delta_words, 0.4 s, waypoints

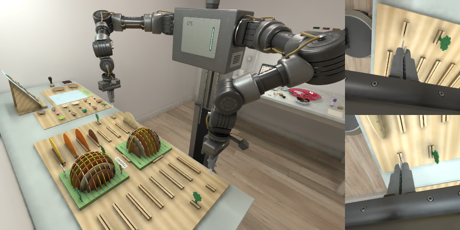R -332 461 938, 0 100 -1, -69 -1 -73, 2. L 172 483 480, 0 100 0, -69 0 -72, 2. Base. Camera 613, 3 50 87, 100 -5 0

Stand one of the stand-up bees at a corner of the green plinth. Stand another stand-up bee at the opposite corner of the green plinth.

R right 63 up 7 near 152 tipaway 0 close 2 L left 95 up 15 away 114 tipaway 0 close 2 B500500500
